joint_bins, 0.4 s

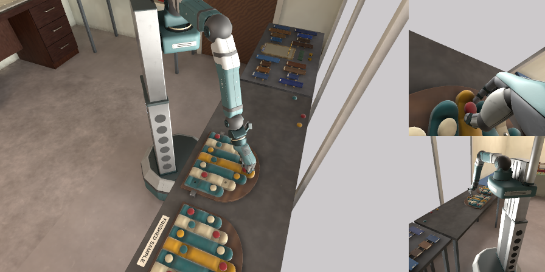R joints 78 80 79 -15 0, 203 -602 46, 0 0 -100, 21 -98 0, 14, tips 15 26 124, 15 67 126, 7 44 71. Torso joints 864. Base. Camera -189 -1177 997, 21 64 -74, 96 -29 2

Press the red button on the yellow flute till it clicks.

128 123 133 128 128 14 128 137 128 128 123 128 128 128 131 128 128 128 128
